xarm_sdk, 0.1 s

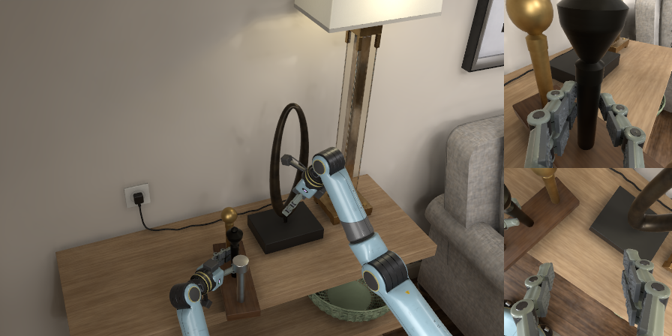R 730 -36 1056, 45 19 -87, 60 -79 14, 72. L 741 146 894, 55 -82 -16, -83 -56 -2, 25. Camera -428 570 2100, 75 -31 -58, -38 -93 1
right.set_servo_cartesian([729.7, -36.3, 1055.9, 171.0, -28.0, 41.3])
right.set_gripper_position(589)
left.set_servo_cartesian([740.5, 145.6, 894.2, -174.4, -80.5, -61.6])
left.set_gripper_position(205)

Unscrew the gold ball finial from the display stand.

right.set_servo_cartesian([728.1, -36.7, 1057.1, 171.0, -28.1, 41.3])
left.set_servo_cartesian([725.2, 143.9, 897.9, -173.2, -81.0, -72.0])
left.set_gripper_position(0)
